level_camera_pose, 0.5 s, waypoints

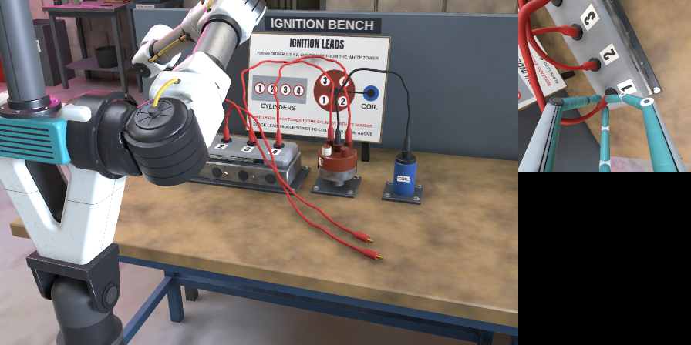R -193 553 1482, 24 90 37, -95 30 -12, 11, tips 0 -13 198, 8 3 197, -12 8 198. Base. Camera 699, -2 43 90, 100 4 0
R452638621524590537405530488011t500500500i500500500m500500500 B500500500

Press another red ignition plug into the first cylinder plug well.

R451639621524590537405530488000t499508497i493497497m512492496
